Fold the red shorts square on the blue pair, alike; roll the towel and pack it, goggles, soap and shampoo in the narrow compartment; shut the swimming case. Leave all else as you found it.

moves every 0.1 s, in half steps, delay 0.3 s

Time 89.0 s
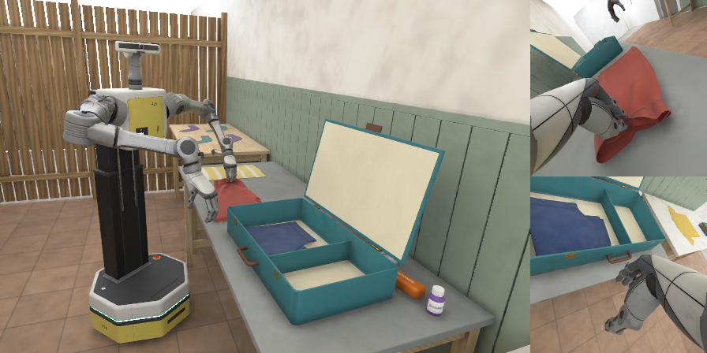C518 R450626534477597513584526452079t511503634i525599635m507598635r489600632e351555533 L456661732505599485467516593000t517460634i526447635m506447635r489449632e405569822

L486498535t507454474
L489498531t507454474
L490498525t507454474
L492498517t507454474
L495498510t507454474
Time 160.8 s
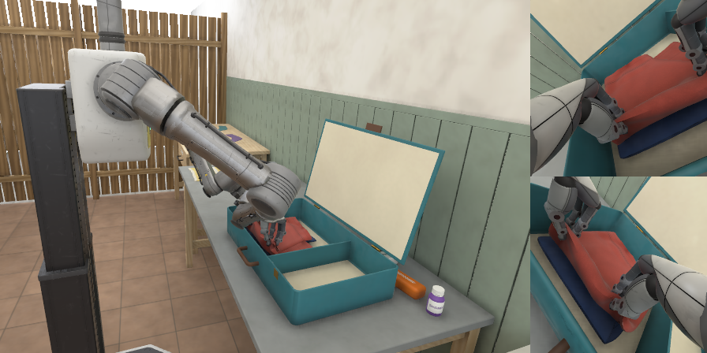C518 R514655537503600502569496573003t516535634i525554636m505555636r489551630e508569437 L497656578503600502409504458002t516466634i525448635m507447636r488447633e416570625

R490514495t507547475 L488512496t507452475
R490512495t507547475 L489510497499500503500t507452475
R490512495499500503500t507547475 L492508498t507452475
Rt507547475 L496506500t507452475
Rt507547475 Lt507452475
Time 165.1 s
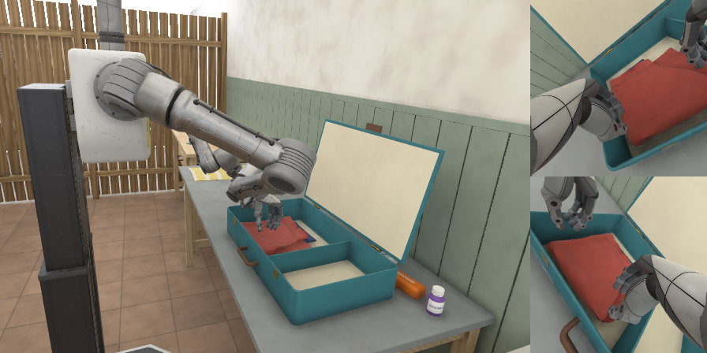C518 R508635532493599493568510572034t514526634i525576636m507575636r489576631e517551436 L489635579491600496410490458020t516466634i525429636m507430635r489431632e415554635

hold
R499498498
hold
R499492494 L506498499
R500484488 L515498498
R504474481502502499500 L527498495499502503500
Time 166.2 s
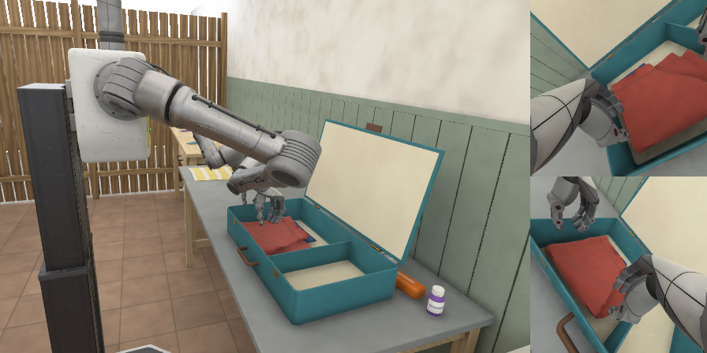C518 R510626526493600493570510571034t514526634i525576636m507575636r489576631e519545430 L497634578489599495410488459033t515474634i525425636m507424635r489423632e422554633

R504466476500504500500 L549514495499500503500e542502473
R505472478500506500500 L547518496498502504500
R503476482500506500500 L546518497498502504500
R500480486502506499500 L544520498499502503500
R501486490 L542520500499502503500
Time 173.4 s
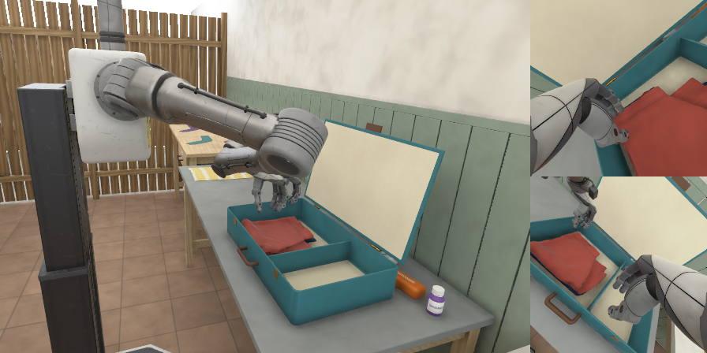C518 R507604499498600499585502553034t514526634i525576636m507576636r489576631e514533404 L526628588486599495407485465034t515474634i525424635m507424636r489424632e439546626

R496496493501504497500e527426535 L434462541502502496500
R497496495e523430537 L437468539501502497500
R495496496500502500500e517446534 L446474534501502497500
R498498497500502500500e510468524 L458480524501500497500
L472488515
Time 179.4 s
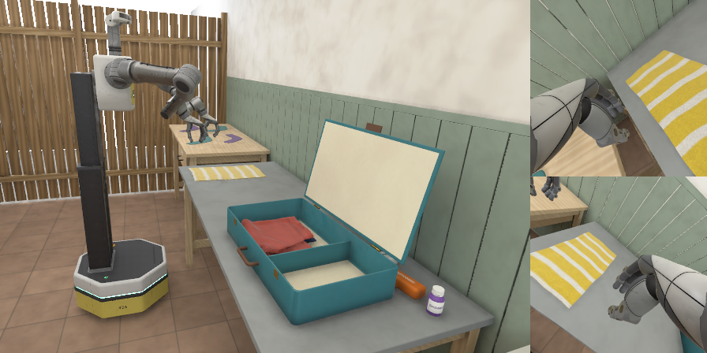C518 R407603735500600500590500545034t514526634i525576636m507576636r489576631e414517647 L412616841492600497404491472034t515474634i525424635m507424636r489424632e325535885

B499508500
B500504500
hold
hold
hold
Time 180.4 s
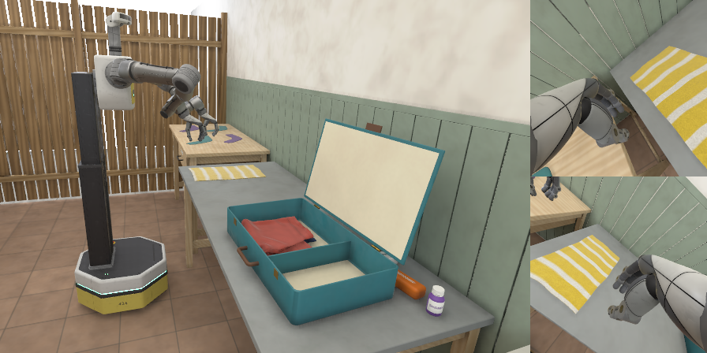C518 R405603740500600500590500545034t514526634i525576636m507576636r489576631e412517653 L411616845492600498404491472034t515474634i525424635m507424636r489424632e323535891

R499536498e500536500 L499536498e503538498
R499548498e501546502 L499546498e503546498
R497550499e501550502 L497550499e503548498
R497546499e501548502 L497546499e503548498
R497542499e501544502 L497542499e503546498
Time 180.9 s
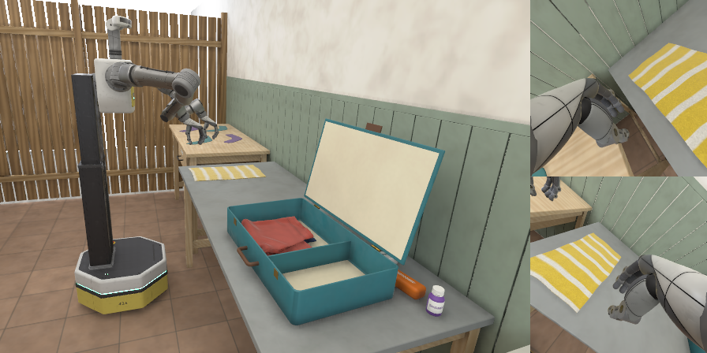C518 R405613740500600500590500545034t514526634i525576636m507576636r489576631e412524653 L411625845492600497404491472034t515474634i525424635m507424636r489424632e323542891

R497540499e501540502 L497540499e503544498
R497540499e501540502 L497538499e503542498
R499538498e500538500 L499536498e503540498
R499536498e500536500 L499534498e503538498
R499532498e501532502 L498532501e503536498
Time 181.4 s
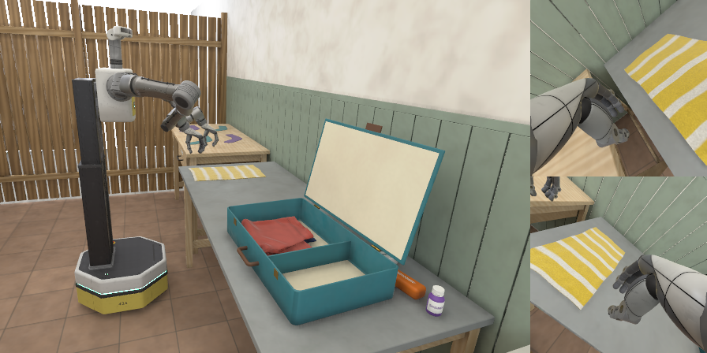C518 R405624740500600500590500545034t514526634i525576636m507576636r489576631e412537653 L411636845492600498404491472034t515474634i525424635m507424636r489424632e323555891

R497532499e501532502 L497532499e502536499
R497526499e500528500 L497526499e503532501
R497512499e500516500 L499512498e503520501
Le504506500
hold
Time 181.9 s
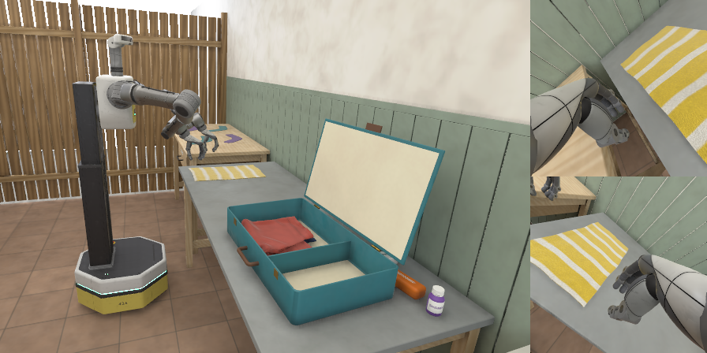C518 R405634740500600500590500545034t514526634i525576636m507576636r489576631e412546653 L411646845492600498404491472034t515474634i525424635m507424636r489424632e323564891

hold
L497500499
Lt500501500i500499500m500499500r500499500
R498502501t499496500i500504500m500504500r500504500 L495500492t499505500i500496500m500496500r500496500
R496502505t499493500i500507500m500507500r500507500 L493498481t499508500i500493500m500493500r500492500
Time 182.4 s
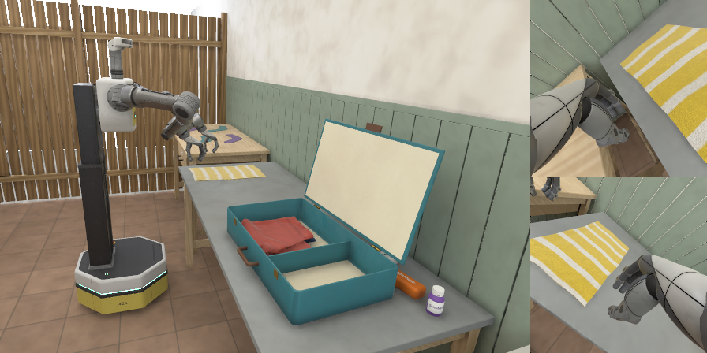C518 R405633740500600500590500545034t514526634i525576636m507576636r489576631e412547653 L411646845492600498404491472034t515474634i525424635m507424636r489424632e323565891

R494504509t499493500i500507500m500507500r500507500 L489498467501502497500i500494500m500494500
R494506513502498499500 L483498454501504494500
R495510518501496497500 L478500446501504494500
R494514520 L473500439501504494500
R494518520502498499500 L474500436501504494500
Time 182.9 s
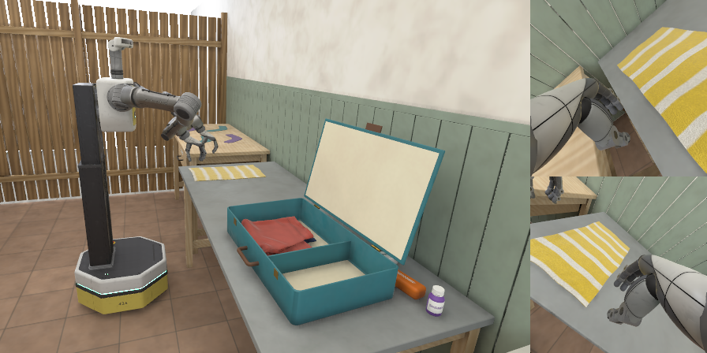C518 R404634742500600500589500545049t513519634i525583636m507584636r489584631e413549655 L409646838494600498404494473049t513482634i525417635m507417636r489416632e323568890

R495520522502496499500 L473500439501504494500e517524485
R496520524501496497500 L472498440501504494500e518522484
R498522523 L472498444501504494500
R498524523502498499500e506518529 L470500445500504496500
R497526525502496499500 L472502447501504497500
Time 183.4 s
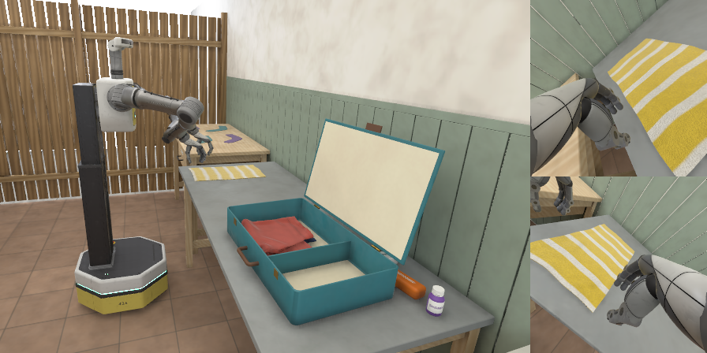C518 R404640748502600501588498548050t513518634i525584636m507584636r489584631e415555662 L402646822499600500403499476049t513482634i525417635m507417636r489416632e326575887

R500528526502496496500 L471504450502504496500
R502530525 L470508453501504494500
R503530524502500496500 L472520456501504494500
R504530521502500496500 L475530464500504496500e503532482
R506526517502500496500 L480530475501504497500
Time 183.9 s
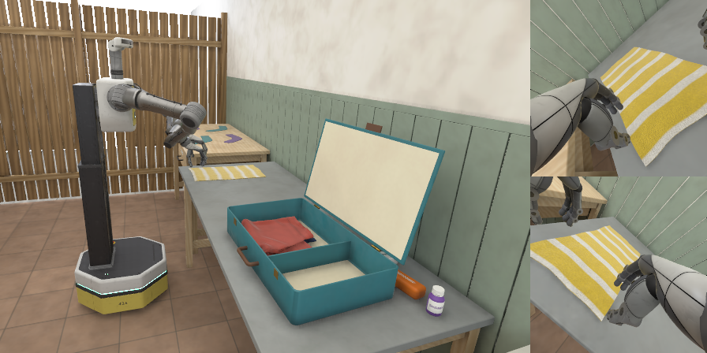C518 R404648756504600502587496550050t513518634i525584636m507584636r489584631e416561669 L394647807505600501402505480049t513482634i525417635m507417636r489416632e328584882

R506518513 L484524482501504497500
R500510507 L491512489
R499502503e501498506
Re502494503
hold
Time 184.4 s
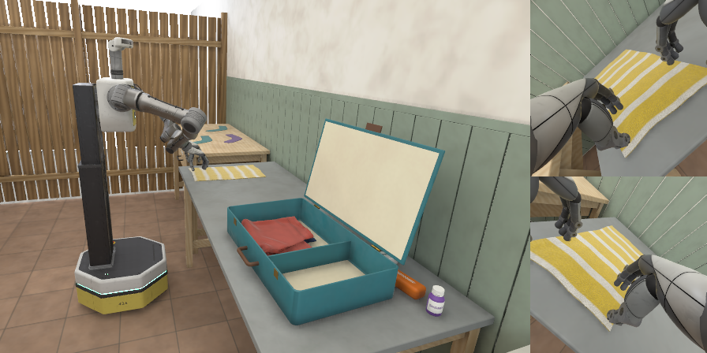C518 R406654759506600503586494550050t513518634i525584636m507584636r489584631e416567673 L390653802507600501402507483049t513482634i525417635m507417636r489416632e328591878

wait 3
R498498497
hold
hold
R497504499 L497504499
R496508498 L497508499
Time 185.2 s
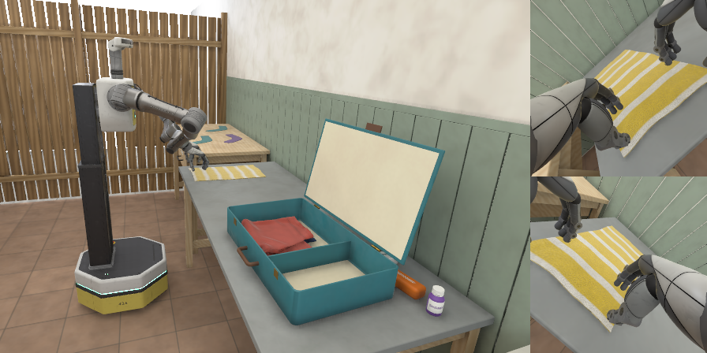C518 R406654759506600503586494550050t513518634i525584636m507584636r489584631e416567673 L390654802507600501402507483049t513482634i525417635m507417636r489416632e328591878

R494510499500502500500 L496512498500498500500
R493514500 L493514497
R492520498500502500500 L494518499501498502500
R493522497e497516507 L494520499499498503500
R494522499500502500500e498514508 L494522499
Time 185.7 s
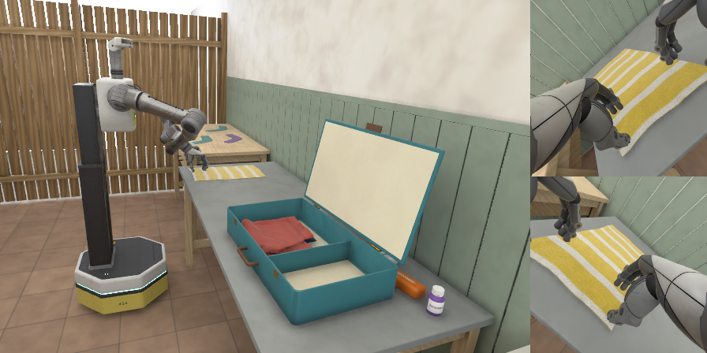C518 R405656759506600503587494549050t513518634i525584636m507584636r489584631e416569674 L390656802507600501402507482049t513482634i525417635m507417636r489416632e327593877

R494522499498502501500e497514507 L494522499500498500500
R496522498498502501500e496516505 L497522499500498500500
R496524498500502500500e496516505 L497524499500498500500
R497520499 L497522499
R500516500 L499518498
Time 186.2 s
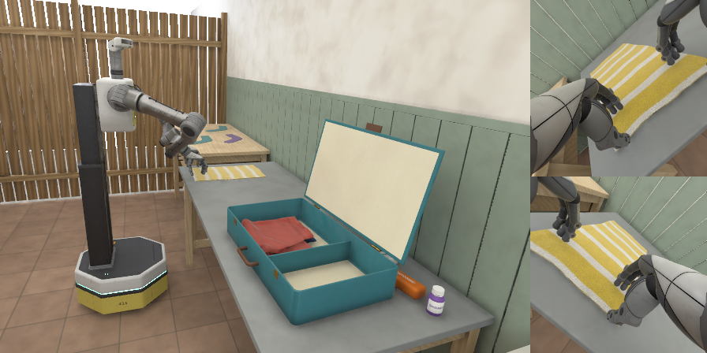C518 R404662759505600502588495548050t513518634i525584636m507584636r489584631e415574675 L389662802505600501402506480049t513482634i525417635m507417636r489416632e326596876

R500512500 L499512498
R497508499 L497508499
R497504499
hold
hold
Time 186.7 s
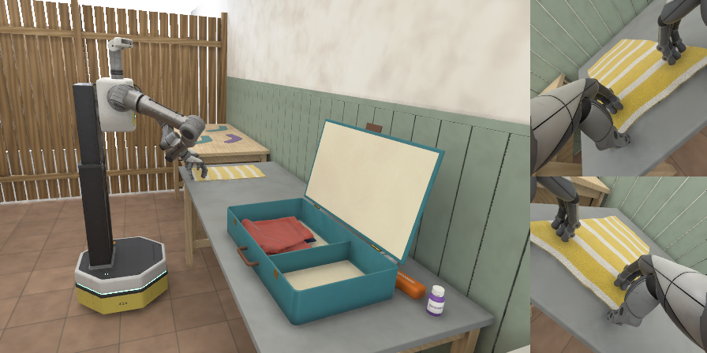C518 R404667759505600502588494547050t513518634i525584636m507584636r489584631e414577676 L389667802505600501402505480049t513482634i525417635m507417636r489416632e325598874

R501502502t501504500i500496500m500496500r500497500 L503502501t501496500i500504500m500504500r500504500
R504504502t501506500i500494500m500495500r500495500 L504502500t501494500i500505500m500506500r500505500
R504504502500500500500t501506500i500494500m500495500 L506504501t501494500i500505500r500506500
R506504501i500494500m500494500r500495500 L506504501t501495500i500505500m500506500r500506500
R506504501t501505500i500493500m500495500r500495500 L506504501i500505500m500506500r500506500e509496499
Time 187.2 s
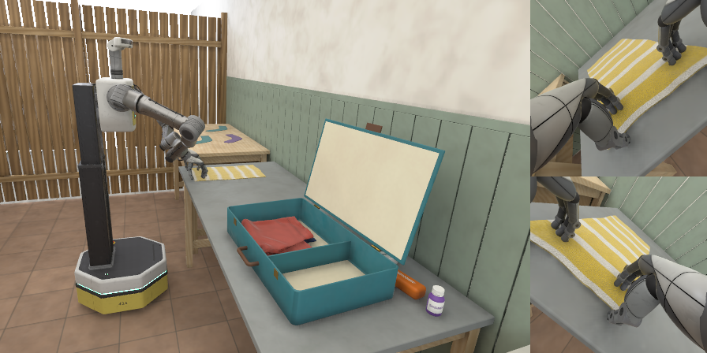C518 R404667759505600502588495547047t513518634i525581636m507581636r489582631e414577676 L389667802505600501402505480045t513480634i525419636m507419636r489419632e325598874

R506504501t501505500i500493500m500494500r500495500 L506504501t501495500i500505500m500506500r500506500
R506504501501500497500t501506500i500493500m500494500r500495500 L506504501501500497500t501495500i500505500m500506500r500506500
R504504502t501506500i500493500m500494500r500495500 L506504501t501494500i500505500m500506500r500506500
R504504502502502496500t501507500i500492500m500494500r500495500 L504504502501500497500t501493500i500506500m500506500r500506500
R506504501t501507500i500492500m500494500r500495500 L507504503502500496500t501493500i500506500m500506500r500506500
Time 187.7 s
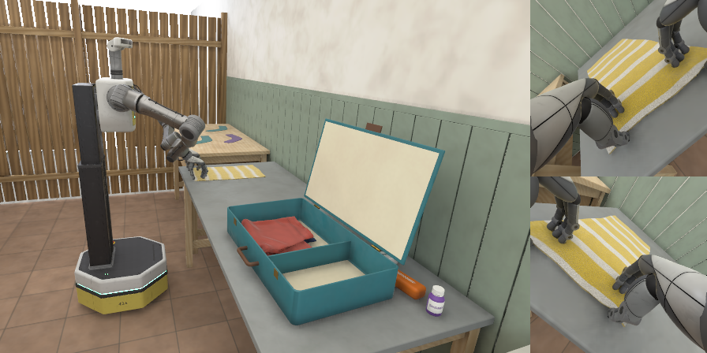C518 R406667760505600502588494547033t514522635i525571636m507572636r489573631e414577676 L391667802506600501402506480034t514479635i525428636m507428636r489429632e327597874

R506506501502500496500t501508500i500492499m500494500r500495500 Lt501493500i500506500m500506500r500506500
R506506501t501508500i500491499m500494500r500495500 L506504501501498494500t501492500i500506500m500506500r500506499
R506506501502500496500t502509499i500492499m500494499r500495500 L506506501t501491499i500506499m500507499r500506499
R506506501503500493500t502510499i500494500m500494500r500495500 L504506502501500494500t502491499i500506499m500507499r500506500
R504506502503500493500t502509499i499494499m500494500r500495500 L504506502501500494500t502491499i500505500m500506499
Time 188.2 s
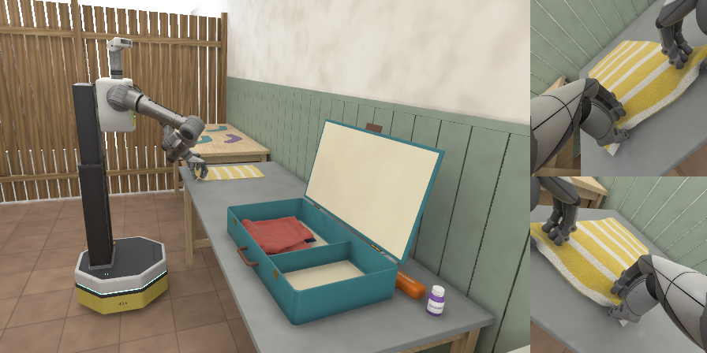C518 R407667761507600504588492547017t515527635i525559636m507563636r489565631e414577676 L393667802509600502403509479019t515473635i525437636m507437636r489439631e327598874

R504506502503500493500m500495500r500495500 L504506502501500494500m500505500r500505500
R503506501t501507500m500494500r500495500e499504506 Lt501494500i500505500m500505500r500506500
Rt501508499m500494499r500495500 L500504500501500497500t501494500i500505500m500505500
Rt502509499r500495500 Lt501493500i500506499m500505499
Rt502510499r500495500 Lt501492500
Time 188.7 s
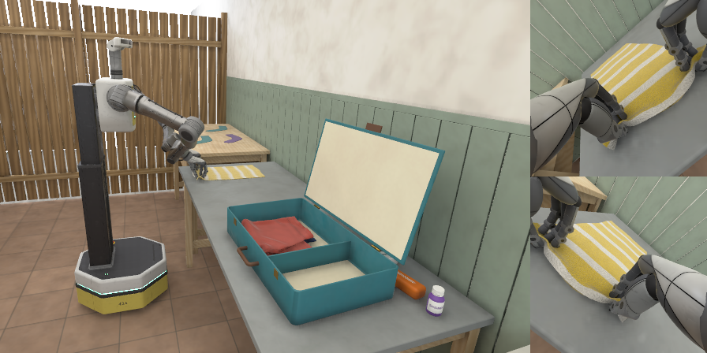C518 R408667761511599506588488547005t516533635i525553635m507556636r489558631e413578676 L394667802512599502403512480005t516465635i525443636m507444636r489446632e326599874

Rt502514497i499495499m499495498 Lt502487497i498506498m499505498
Rt504531489i496485494m499490495 Lt504469487i495516493m498511494
Rt506545477i493476488m498484492 Lt506454476i492525487m498516491
Rt507550473i492475486m498483491 Lt507452472i492527485m499517490
Rt507549473 Lt507453473
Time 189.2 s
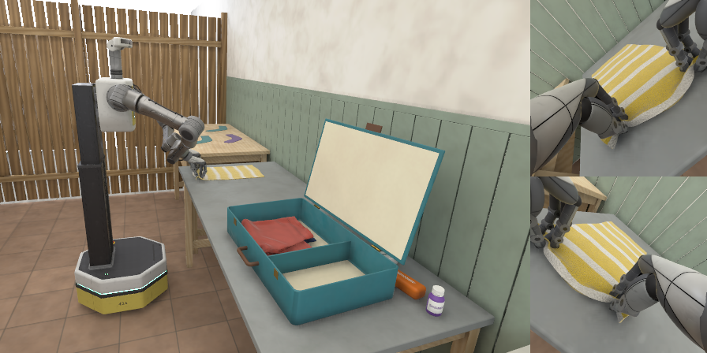C518 R408667761511599506587488547001t516536636i525551635m507554637r489552632e413578676 L394667802512599502403513480000t516462635i525446636m506446636r489449632e326599874

Rt507549473 Lt507454474
Rt507549473m498483490 Lt507454474
Rt507549473 Lt507454474
R501502497498502504500t507549473 L498502501499500506500t507454474
R502498499496502509500t507549473 L499498503496500509500t507454474
R504494500495502515500t507549473 L501494502495498515500t507454474
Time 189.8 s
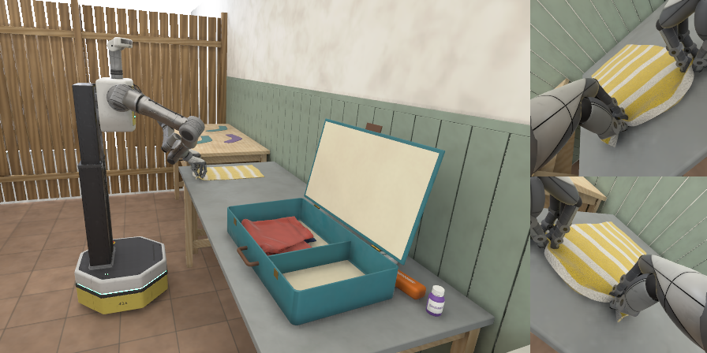C518 R408667761511599506587487547000t516537635i525552635m507554637r489551631e413578676 L394667802513599502403513480000t517460635i526446636m506446636r489449632e326599874

R504488500494502520500t507549473 L502488503493496519500t507454474
R506484501493502523500t507549473 L504484502490496522500t507454474e527464509
R508482502493504526500t507549473e516448511 L505482504490498525500t507454474
R508484502491504527500t507549473 L507484503489496528500t507454474
R508486502491504527500t507549473 L507486503489494528500t507454474
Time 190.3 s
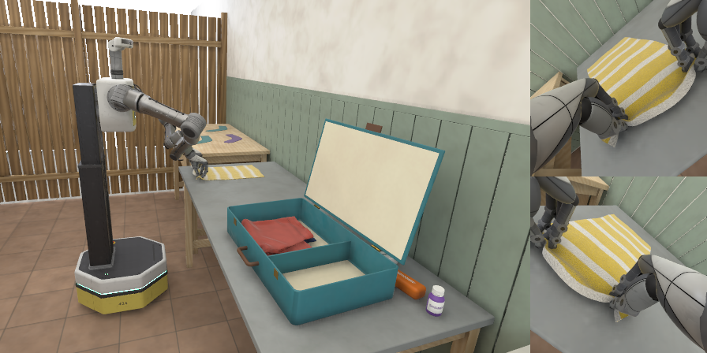C518 R409665762493600500589506545000t516537635i525551635m507554637r489551631e416572676 L394665803495600495403494477000t517460635i526447636m506446636r489449632e330594875

R511488503491506527500t507549473 L508488505488494526500t507454474
R511488503491508527500t507549473 L510486505490492525500t507454474
R511488503491508527500t507549473 L510488505490492525500t507454474
R514488503491508527500t507549473 L510490505490492525500t507454474
R514490503491508527500t507549473e509458532 L514490508490492525500t507454474
